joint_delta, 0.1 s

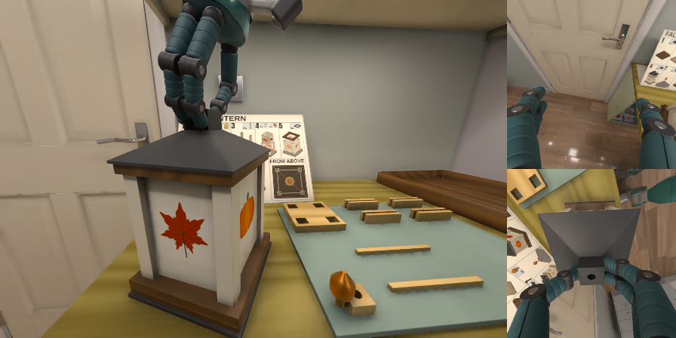R joints 127 42 -89 99 -65 66 97, 425 62 231, 8 26 -96, -96 29 0, 29, tips 0 -23 145, 12 23 146, -12 22 146. L joints -7 71 73 138 -98 100 -53, 318 472 316, 75 15 -64, 21 -98 1, 126, tips 0 75 145, 12 -74 147, -12 -74 147. Torso joints 466. Base. Head 0 14. Camera 201 0 215, 97 0 -24, 0 -100 0

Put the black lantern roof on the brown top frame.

R500500499500499500501502t500498500i500502500m500502500 B500500500
